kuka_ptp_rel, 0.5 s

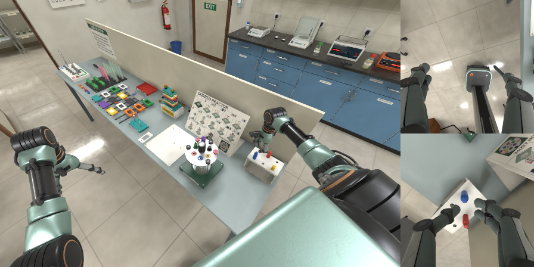R joints 6 49 73 49 -82 9, 439 -577 210, 6 -2 -100, 92 -38 6, 24, tips 0 -21 145, 12 20 147, -12 20 147. L joints 39 -2 73 -2 -112 91, 602 217 322, 0 0 -100, 0 -100 0, 126, tips 0 75 145, 12 -74 147, -12 -74 147. Torso joints 933. Base. Head -29 47. Camera 123 -41 908, 59 -33 -74, -49 -87 0

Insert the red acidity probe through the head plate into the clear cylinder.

R: PTP_REL {A1 -0.43, A2 3.07, A3 -11.97, A4 5.61, A5 7.03, A6 -16.62}
R: GRIP(24.4)
L: PTP_REL {A1 0.00, A2 0.07, A3 -0.02, A4 0.08, A5 0.02, A6 -0.01}
